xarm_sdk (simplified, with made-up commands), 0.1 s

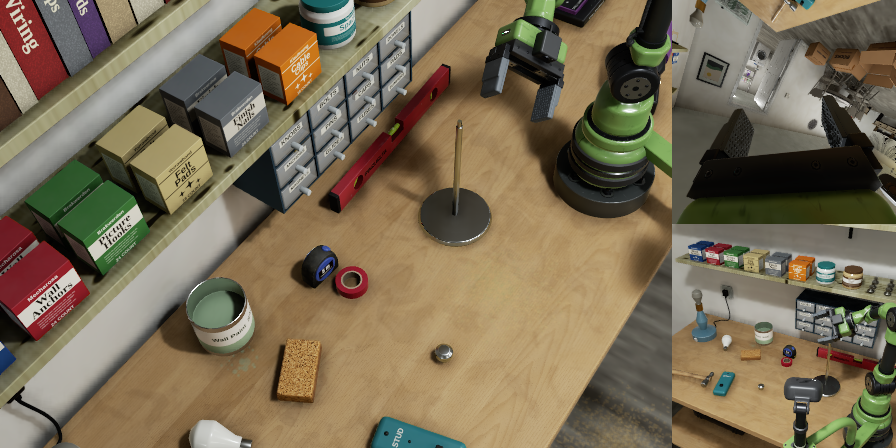R 257 9 372, 72 57 -40, -68 44 -59, 85. Camera 857 602 1179, -26 -55 -79, -84 53 -9
arm.set_servo_cartesian([256.9, 8.6, 372.3, -124.1, 44.4, -77.0])
arm.set_gripper_position(769)

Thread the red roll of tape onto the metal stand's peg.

arm.set_servo_cartesian([286.0, -2.0, 333.8, -125.2, 25.7, -76.1])
